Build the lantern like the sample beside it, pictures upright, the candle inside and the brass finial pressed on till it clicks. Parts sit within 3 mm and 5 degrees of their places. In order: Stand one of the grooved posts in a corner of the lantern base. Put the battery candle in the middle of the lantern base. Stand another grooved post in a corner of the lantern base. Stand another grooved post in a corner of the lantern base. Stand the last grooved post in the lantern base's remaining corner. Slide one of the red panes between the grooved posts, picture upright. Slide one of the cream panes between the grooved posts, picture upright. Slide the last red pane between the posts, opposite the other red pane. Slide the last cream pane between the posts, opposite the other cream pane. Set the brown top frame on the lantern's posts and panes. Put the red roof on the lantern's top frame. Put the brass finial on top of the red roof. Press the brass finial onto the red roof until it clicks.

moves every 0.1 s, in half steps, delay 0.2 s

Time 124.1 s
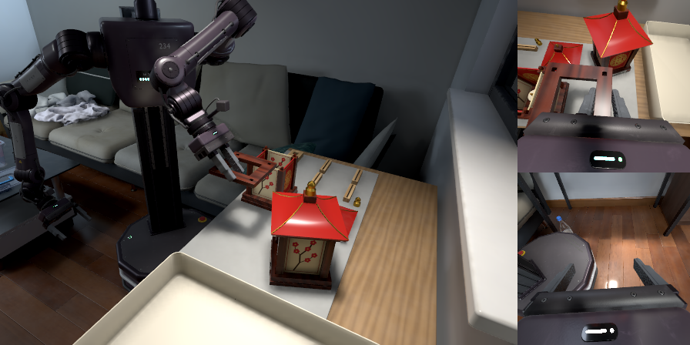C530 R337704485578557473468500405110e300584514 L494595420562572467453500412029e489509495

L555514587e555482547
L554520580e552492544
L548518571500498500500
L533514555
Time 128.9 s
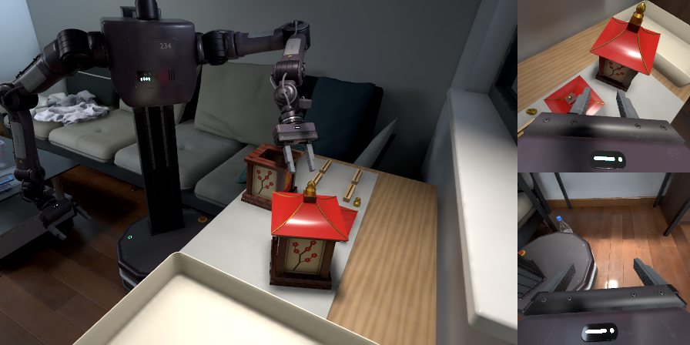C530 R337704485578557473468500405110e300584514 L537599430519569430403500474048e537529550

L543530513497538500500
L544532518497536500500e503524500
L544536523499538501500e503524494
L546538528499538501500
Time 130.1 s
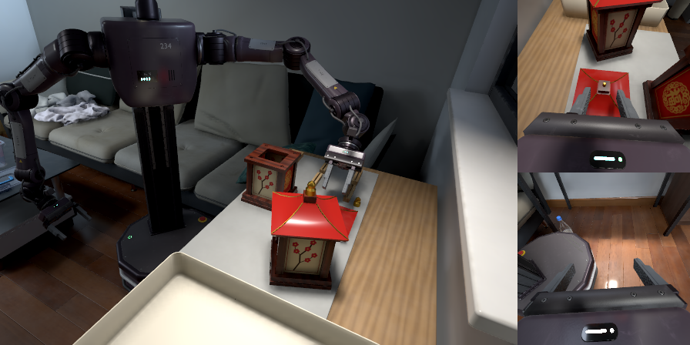C530 R337704485577557473468500405110e300584514 L563619441466567434411500546048e537541545

hold
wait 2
L496498501
hold
hold
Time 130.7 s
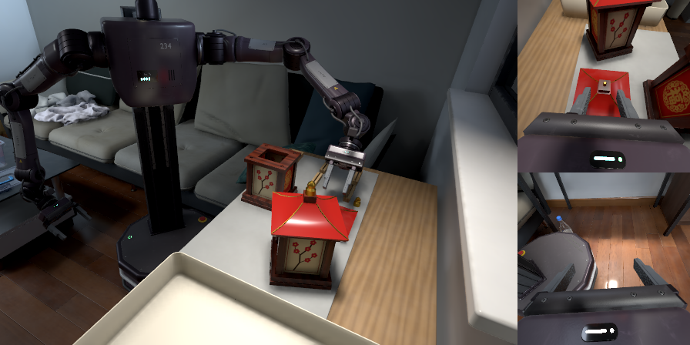C530 R337704485577557473468500405110e300584514 L563619441466567434411500546048e537541545

hold
L494506492
L490516482
L485526475
L485528472
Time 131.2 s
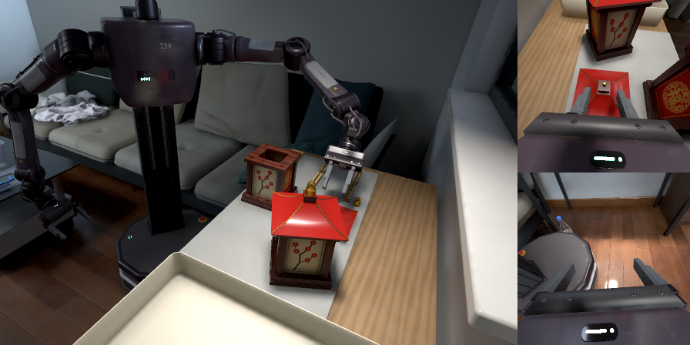C530 R337704485578557473468500405110e300584514 L562619440466567434411500546048e537541544

L485524475
L488518483
L494508492
L497500497
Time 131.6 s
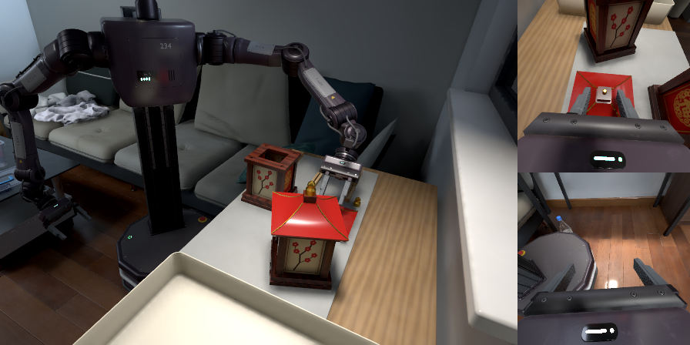C530 R337704485577557473468500405110e300584514 L559625434466567434411500546048e536545538

hold
L499498501500500500460
L500498503500500500460
L500498503500500500460
hold
L499498501
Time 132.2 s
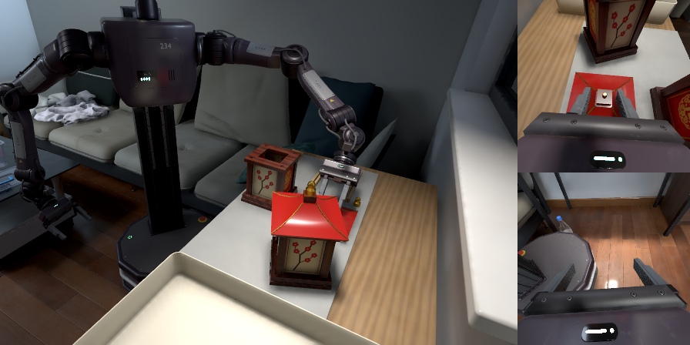C530 R337704485577557473468500405110e300584514 L559627433466567434411500546048e536546537

L499498501500500500462
hold
hold
L499496501
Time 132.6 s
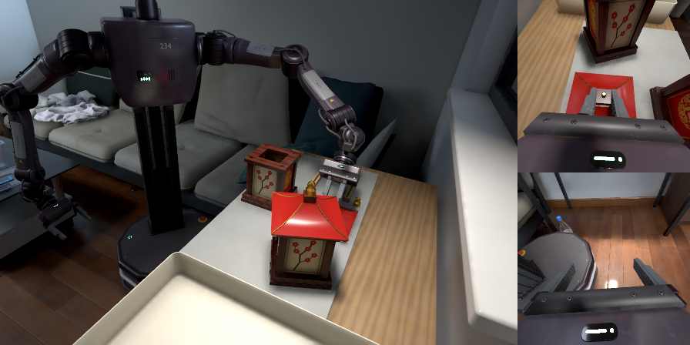C530 R337704485578557473468500405110e300584514 L559627433466567434411500546025e536546537

L499480501
L499456501
L499426501
L497406503
L499394501
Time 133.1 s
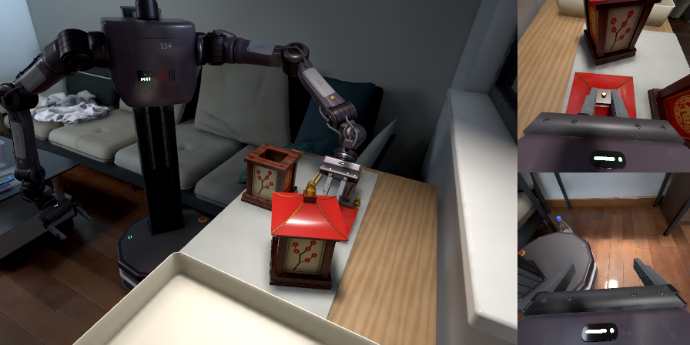C530 R337704485577557473468500405110e300584514 L559623433466567434411500546025e536544538

L497390503
L490388507
L482394513
L462412525
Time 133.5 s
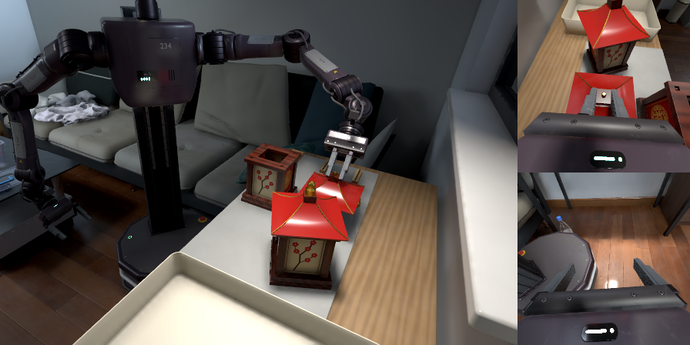C530 R337704485578557473468500405110e300584514 L558601433466567434411500546025e537533543

L443436539
L424464549
L412490557e506534581
L409508560
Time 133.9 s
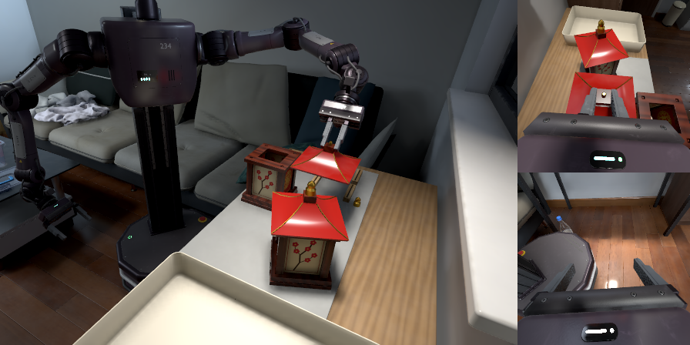C530 R337704485578557473468500405110e300584514 L551582438466567434411500546025e537526554

L411516561
L412518557
L422516552
L440512539
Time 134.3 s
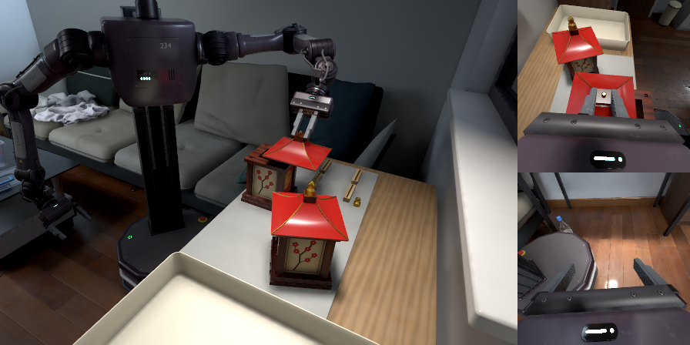C530 R337704485577557473468500405110e300584514 L532583451466567434411500545025e537533572

L459508528
L479504513
hold
hold
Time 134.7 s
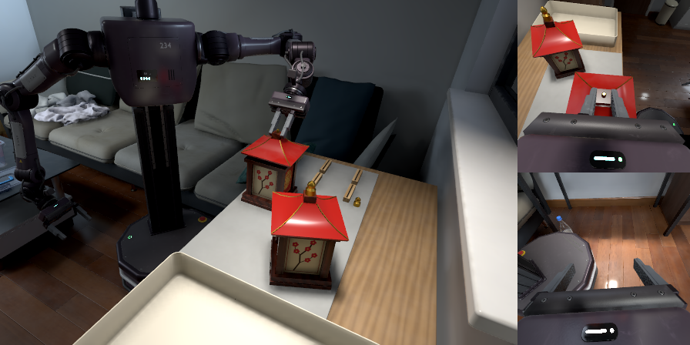C530 R337704485578557473468500405110e300584514 L518586460466567434411500546025e535539581

L500498503
hold
hold
hold
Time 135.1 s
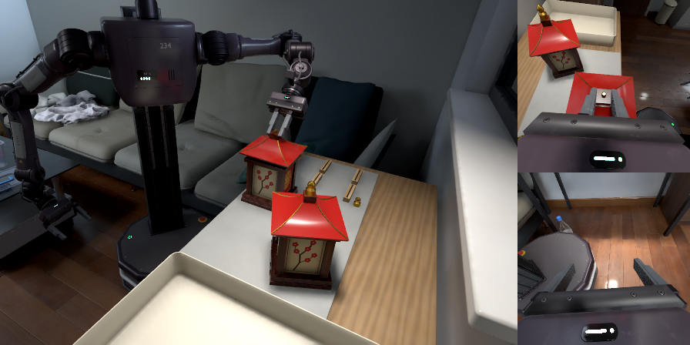C530 R337704485577557473468500405110e300584514 L518586460466567434411500546025e535539582

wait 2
L499508501499500499500
L500518503
L500520503
L499516501
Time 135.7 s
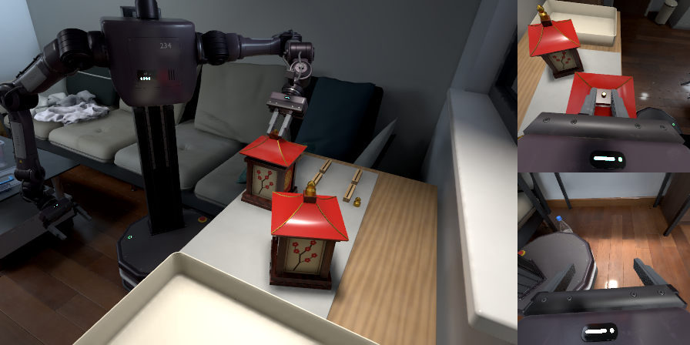C530 R337704485578557473468500405110e300584514 L518587460466567434411500546025e535539582

L499508501
hold
hold
hold
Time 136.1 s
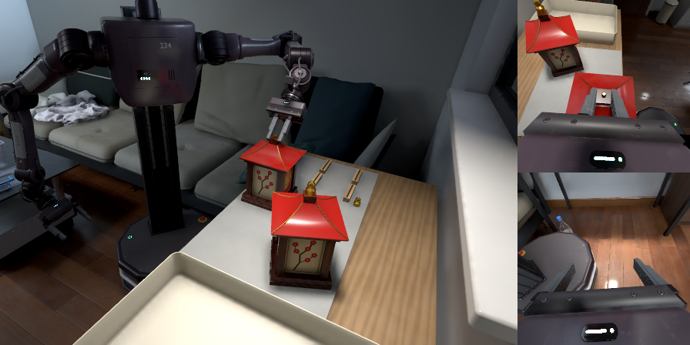C530 R337704485578557473468500405110e300584514 L518590460466567434411501546025e535540582

hold
L500502503500500500516
hold
hold
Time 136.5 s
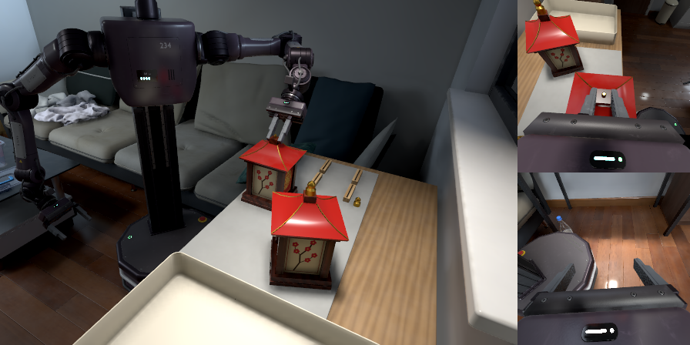C530 R337704485578557473468500405110e300584514 L518590460466567434411501546025e535540582

hold
hold
hold
L502494507
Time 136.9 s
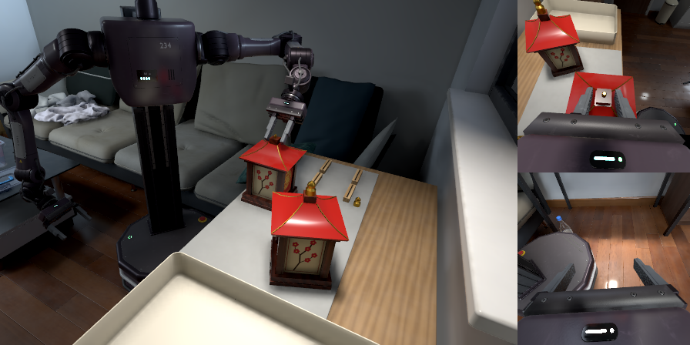C530 R337704485578557473468500405110e300584514 L518590460466567434411500546041e535540582

L507482518
L516476524500496500500
L529478519500490500500
L541488509500482500500
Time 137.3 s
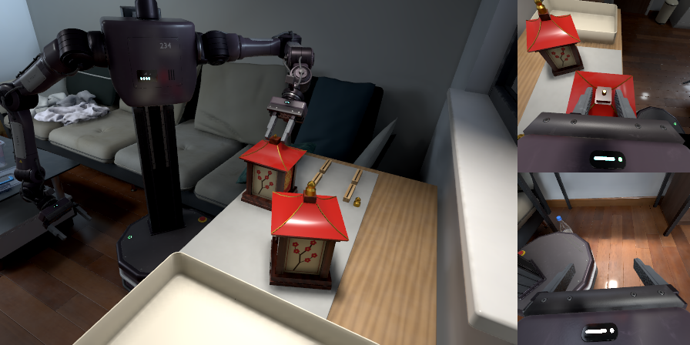C530 R337704485578557473468500405110e300584514 L519589462466567434411501546041e534541584

L554496499500472500500
L562504496500466500500
L569510495500464500500
L571516496500464500500
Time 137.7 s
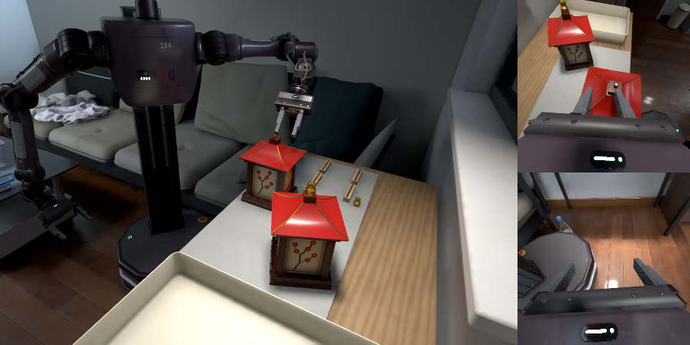C530 R337704485578557473468500405110e300584514 L526586464473567431407500536041e533542587

L571522496500462500500
L572526497499462499500
L572532497499462499500
L572538497500462500500
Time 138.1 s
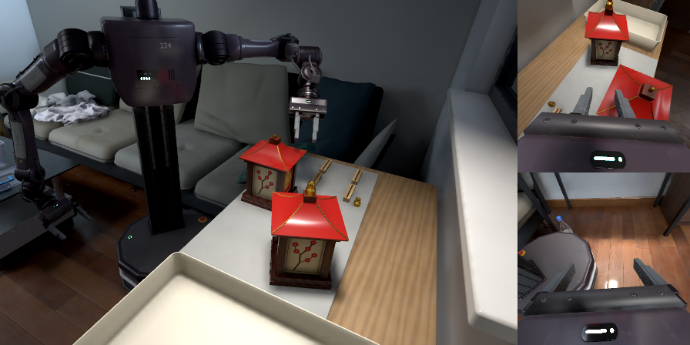C530 R337704485578557473468500405110e300584514 L541589462493567426400500510041e532543588

L572544497500462500500
L571550499500462500500
L569556500500462500500
L571562499500462497500
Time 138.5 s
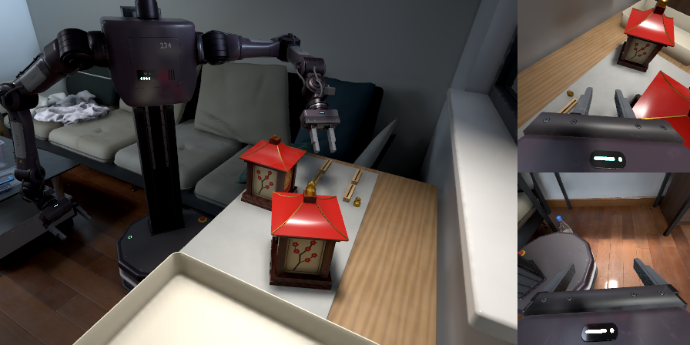C530 R337704485577557473468500405110e300584514 L559598461517567427403500478041e534542585

L571570499500462497500
L566576500500464500500
L557578502500470500500
L542572502500478500500
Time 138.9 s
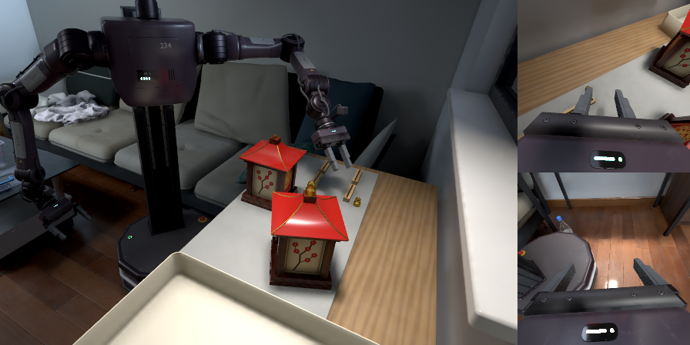C530 R337704485577557473468500405110e300584514 L575612460537567435413500451041e536541576

L521556501500488500500
L507536501499494499500
L500514503
L497502503
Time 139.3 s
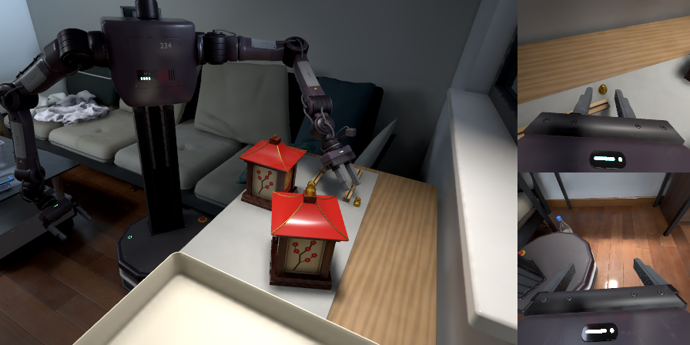C530 R337704485577557474468500405110e300584514 L585628460547567443423500437041e538543565

hold
hold
L506508491
L512518484
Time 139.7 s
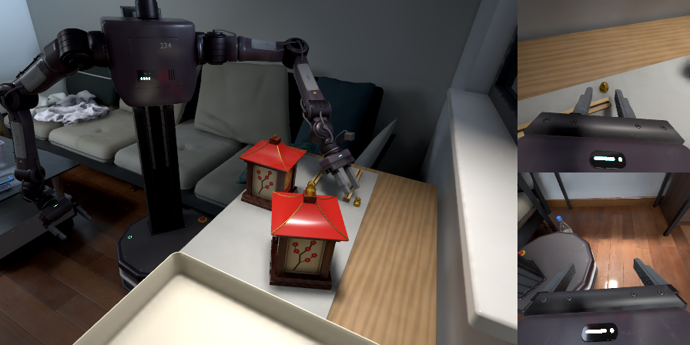C530 R337704485578557473468500405110e300584514 L585630461548567443423500436041e538544564

L518524478
L521526476
L518524478
L512518484
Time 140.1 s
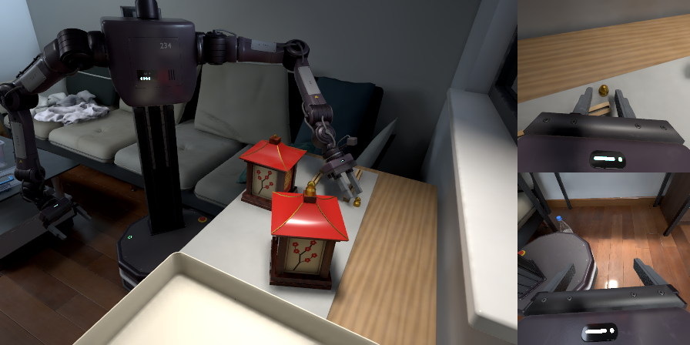C530 R337704485577557473468500405110e300584514 L587634457548567443423500436041e539545559

L507508493500500500500
hold
hold
L497496503500500500460
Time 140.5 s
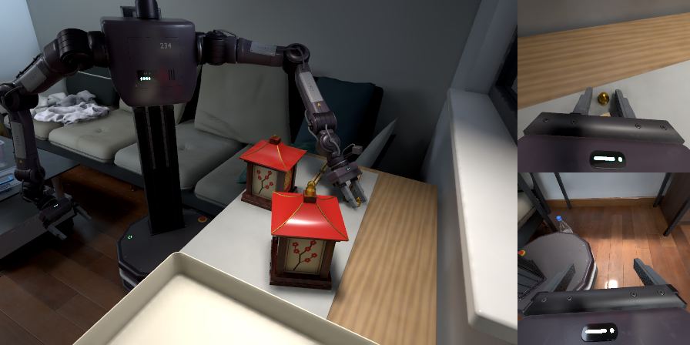C530 R337704485577557473468500405110e300584514 L590638453548567443423500436041e538547553

L499498501
hold
hold
hold
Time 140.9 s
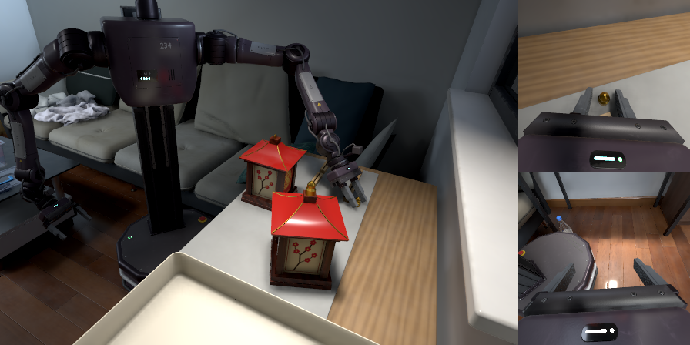C530 R337704485577557473468500405110e300584514 L590638454547567443423500436041e538547553

hold
L499494501
L499480501
L496460501
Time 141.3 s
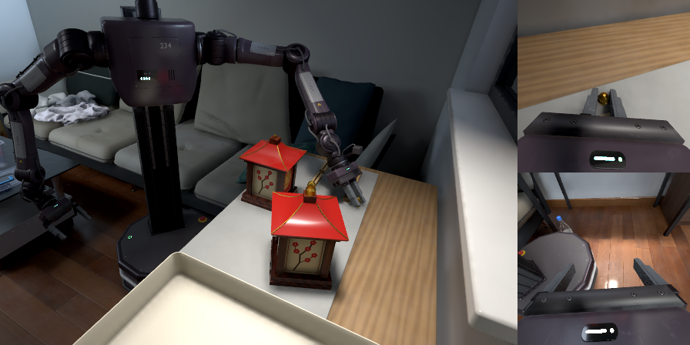C530 R337704485577557473468500405110e300584514 L590638453548567443423500436020e538547553

L492436503500502500500
L482418505500506500500
L465410505500512500500
L449412507500516500500
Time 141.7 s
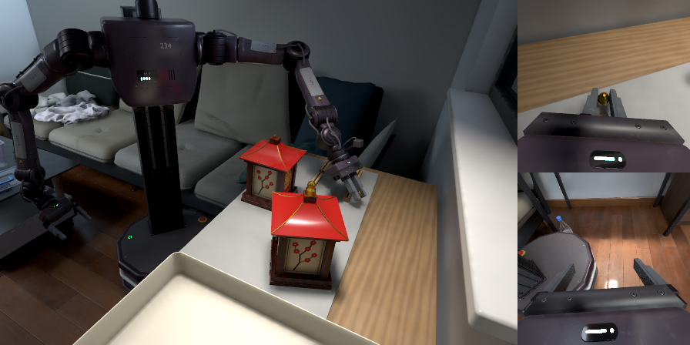C530 R337704485577557473468500405110e300584514 L590631454547567443423500436020e539544557

L432420507500520500500
L420432511500524500500
L413438513500528500500
L408442511499530501500
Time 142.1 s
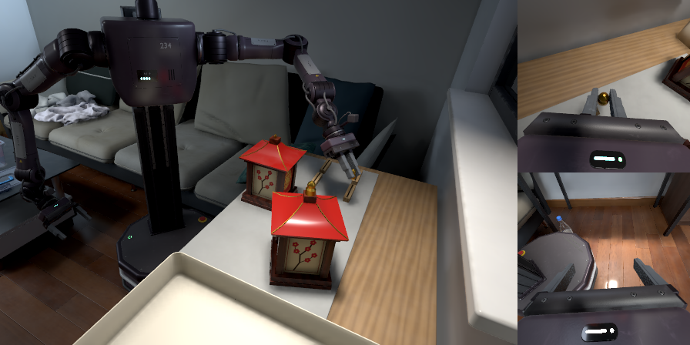C530 R337704485578557473468500405110e300584514 L579612455541567438416500446020e538541569

L408444511499530501500
L408444511500528500500
L407444513501528501500
L407444513501530501500
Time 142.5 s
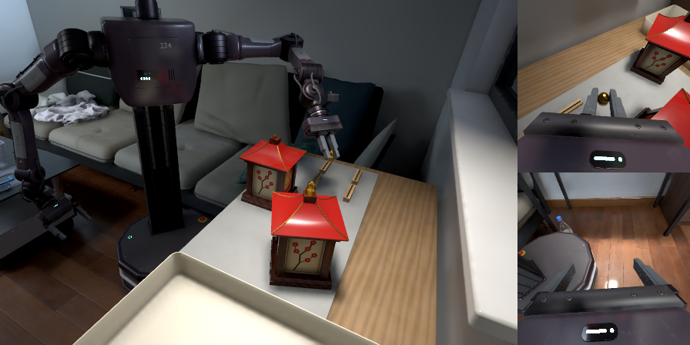C530 R337704485578557473468500405110e300584514 L560599458527566430407500465020e535541581

L408444514500530500500
L408444514500528500500
L411446514501528501500
L418452513501526501500
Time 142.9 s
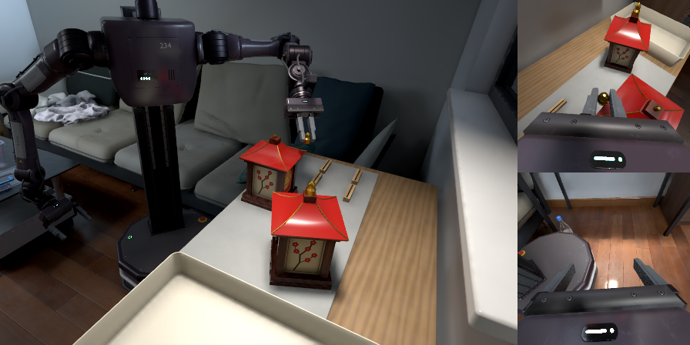C530 R337704485578557473468500405110e300584514 L540587461511567426401500485020e533542587

L432468510499522501500
L448488508499516501500
L469508506500510500500
L485522505
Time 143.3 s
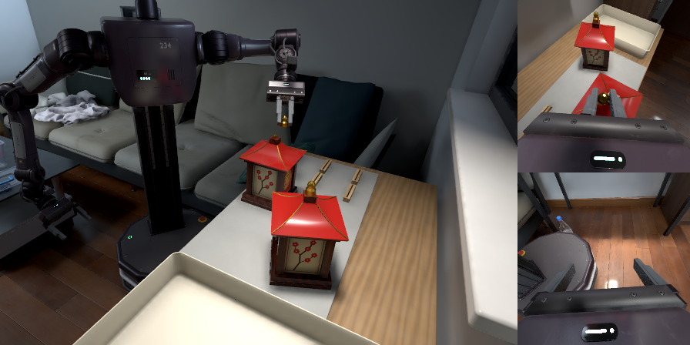C530 R337704485578557473468500405110e300584514 L524578463499567426400500502020e532542588

L494518503
hold
hold
hold
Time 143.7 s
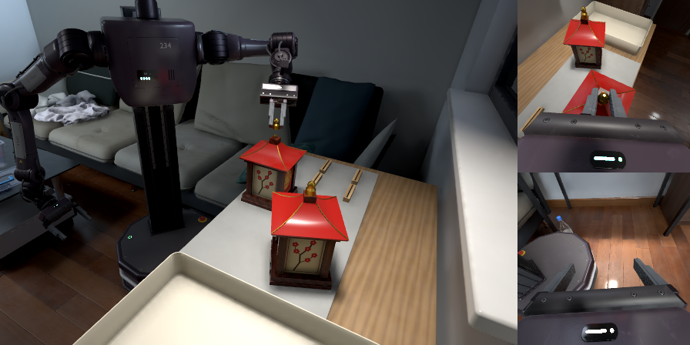C530 R337704485577557473468500405110e300584514 L519580464494567426400500508020e532542589

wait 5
L497498489
L498500476500502500500
L497510477
L498518487
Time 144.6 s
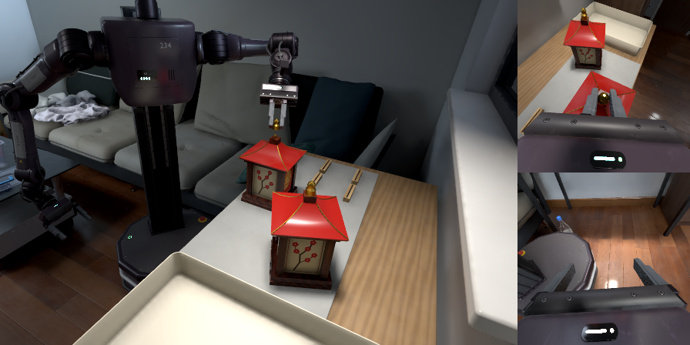C530 R337704485578557473468500405110e300584514 L518580462494567426400500508020e532542588

L500520497
L499518501
L499512504
hold
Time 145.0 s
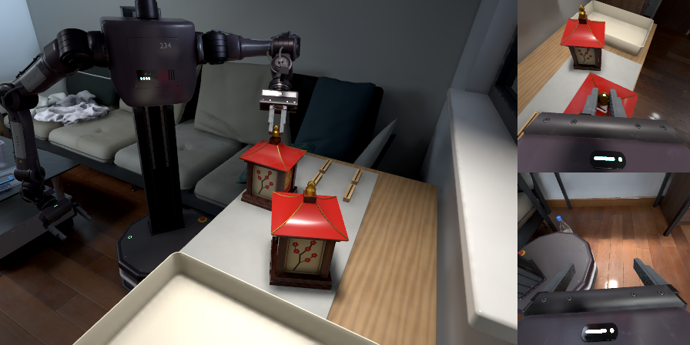C530 R337704485578557473468500405110e300584514 L518584459493567426400500509020e534541584

hold
L499506501
L499514501
L500520503
L500526503
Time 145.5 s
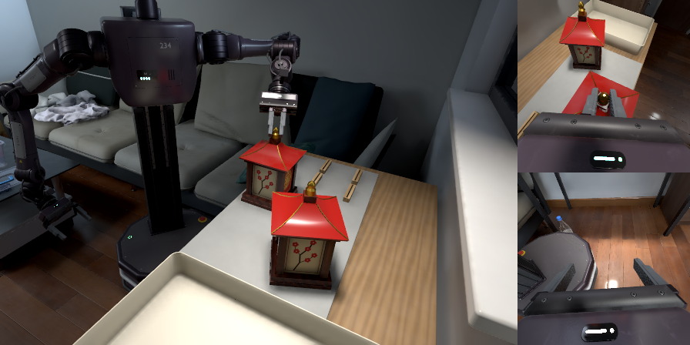C530 R337704485578557473468500405110e300584514 L518585459493567426400500509020e534541585

L500528503
hold
hold
L500522503
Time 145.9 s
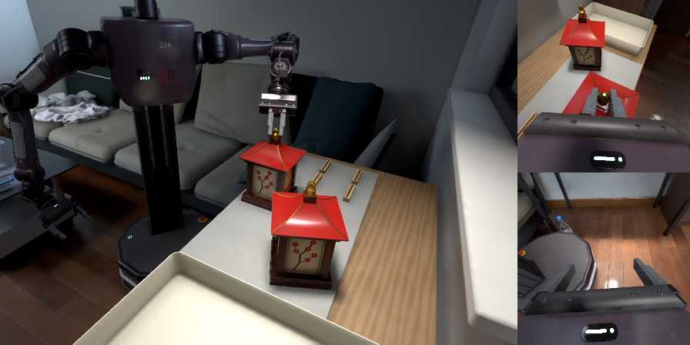C530 R337704485578557473468500405110e300584514 L518586459494565424400501509020e533542585

L500514503
L500506503
L500498503
L500490503
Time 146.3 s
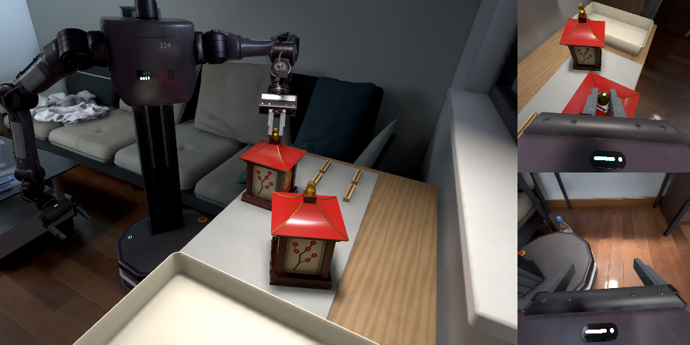C530 R337704485578557473468500405110e300584514 L518586459494565424400501509020e533542585

hold
hold
hold
hold
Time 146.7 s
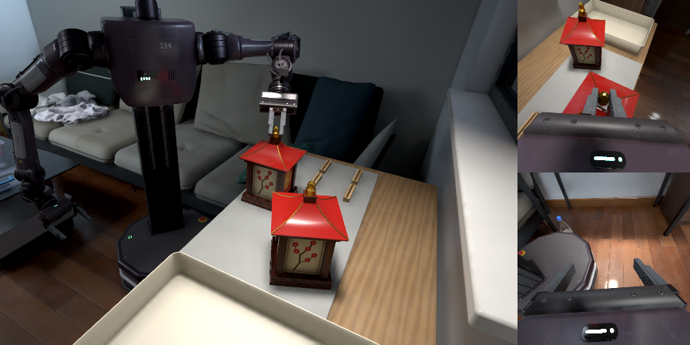C530 R337704485577557473468500405110e300584514 L518585459493567426400500509020e534541585

hold
L500494503
L499492501
L499494501
hold
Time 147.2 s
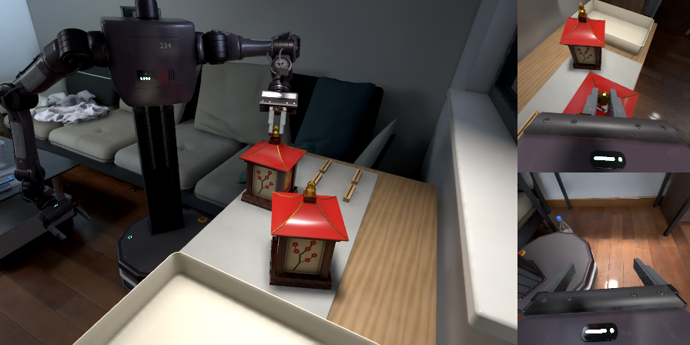C530 R337704485578557473468500405110e300584514 L518584459493567426400500509020e534541585

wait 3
L500492503
L500488503
L499496501
L499508501
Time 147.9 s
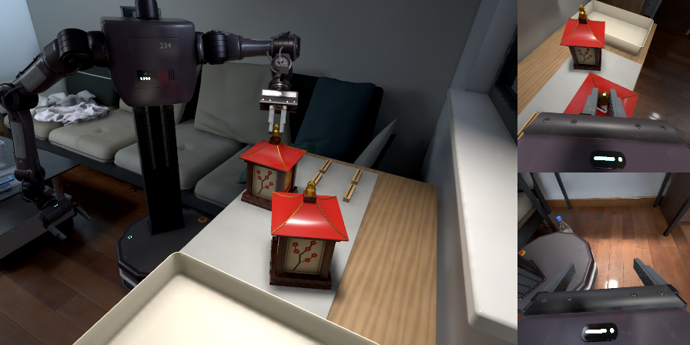C530 R337704485578557473468500405110e300584514 L518583459494567426400500509020e534541585

L499514501
L500514503499500501515
L500508503
L499502501500500500500
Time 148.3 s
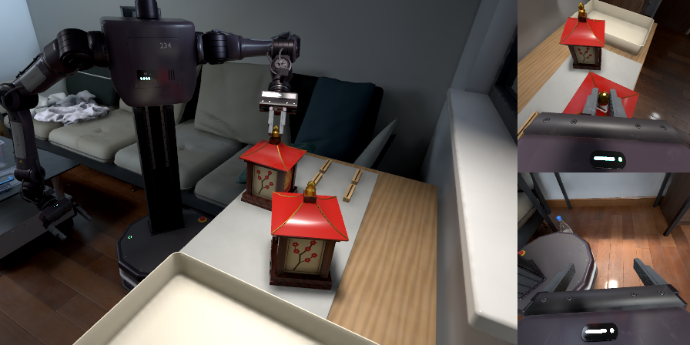C530 R337704485578557473468500405110e300584514 L518585459493567426400500509020e534541585

hold
hold
hold
L500498503
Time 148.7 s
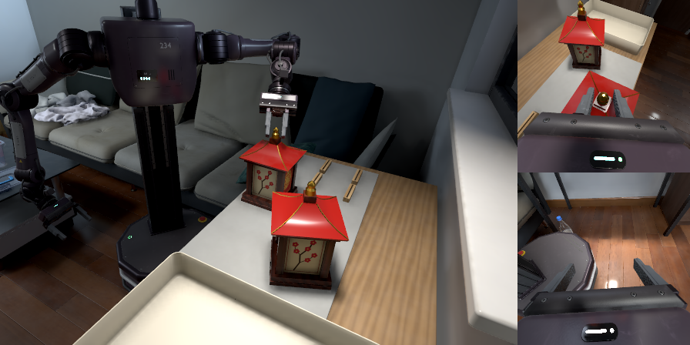C530 R337704485578557473468500405110e300584514 L518586459493567426400500509035e534541585

L500496503504500499500
L500496503508500500500
L499494501514500500500
L500494503517500500500
L500494503518500498500
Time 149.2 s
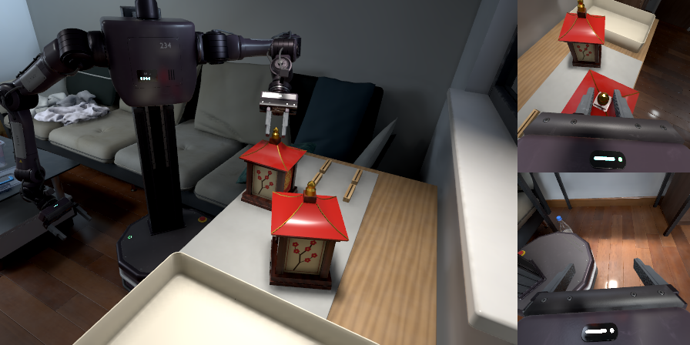C530 R337704485578557473468500405110e300584514 L518586459493570429400500509035e534541583

L500492503518500498500
L499492504518500498500
L499492504518500498500
L499492504518500498500
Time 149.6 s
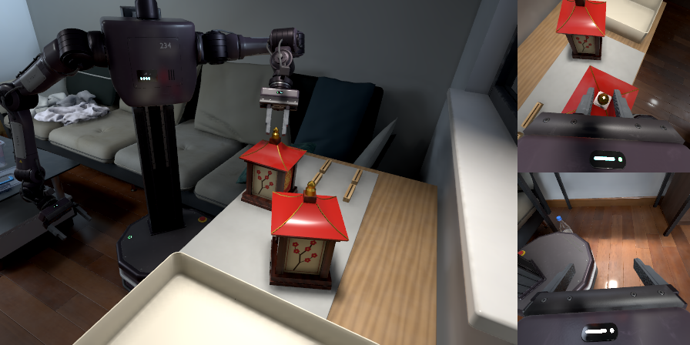C530 R337704485578557473468500405110e300584514 L518584459494579439400499509035e536537575

L500492503518500498500
L500494503518500498500
L499492504518500498500e499470460
L499492504518500498500e496466460
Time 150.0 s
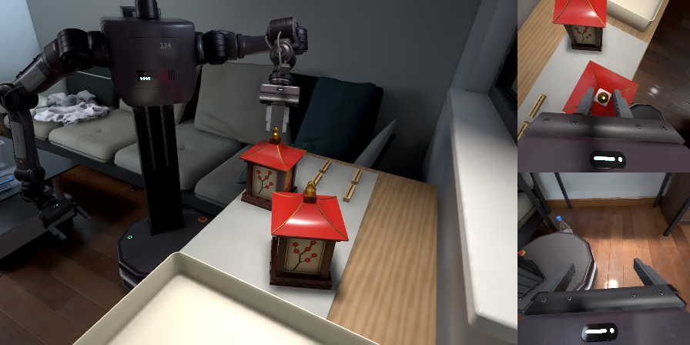C530 R337704485578557473468500405110e300584514 L518583460495587451400499509035e538533566

L499492504517500497500e492462459
L499492504518500498500e491460461
L500490503518500498500e488458461
L500492503518500498500e487460462
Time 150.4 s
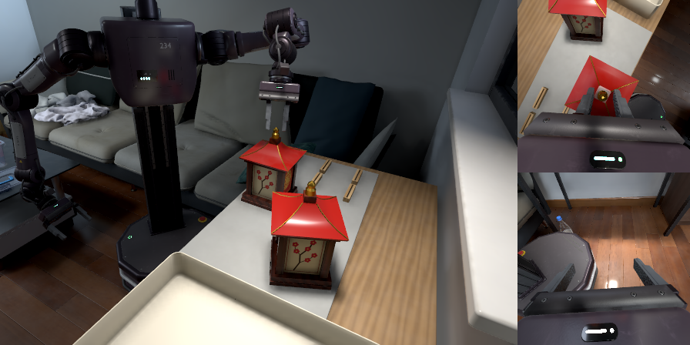C530 R337704485578557473468500405110e300584514 L518582460496592462400500509035e537526558

L500492506518500498500e482458464
L500492506518500498500e481456465
L500492506518500498500e478458462
L499490504518500498500e475458462
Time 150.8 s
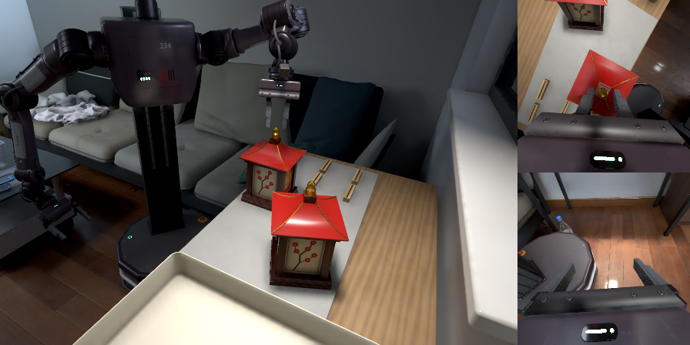C530 R337704485578557473468500405110e300584514 L518580461498597477400500509035e534517550

L499490504517500497500e472460462
L500492506517502497500e471464461
L500492506517500500500e471470461
L501492504514500500500e475476468
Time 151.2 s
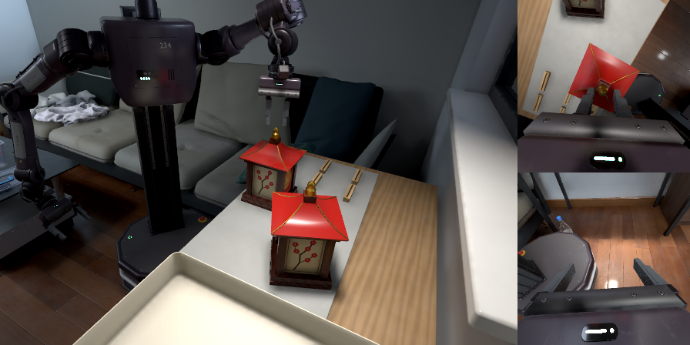C530 R337704485578557473468500405110e300584514 L518578461499600491400500509035e529508542

L501494504508500500500e481482479
hold
L500498503
hold
